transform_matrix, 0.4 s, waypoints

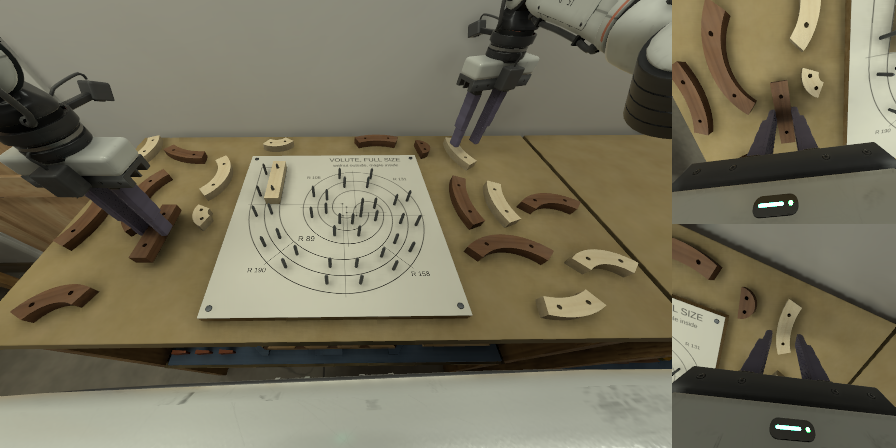R 629 -337 54, -6 -1 -100, 21 -98 0, 44. L 395 319 40, 0 0 -100, -4 -100 0, 28. Base. Head -2 53. Camera 144 -2 366, 60 -2 -80, -4 -100 0
right matrix: 0.976 0.211 -0.055 0.629 0.210 -0.978 -0.014 -0.337 -0.057 0.002 -0.998 0.054; gripper: 0.044
left matrix: 0.999 -0.043 0.004 0.395 -0.043 -0.999 -0.003 0.319 0.004 0.003 -1.000 0.040; gripper: 0.028
base: 0.000 0.000 0.000
head: -0.035 0.924

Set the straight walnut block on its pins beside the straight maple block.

left matrix: 0.999 -0.046 -0.008 0.421 -0.046 -0.999 -0.002 0.284 -0.008 0.002 -1.000 0.090; gripper: 0.016
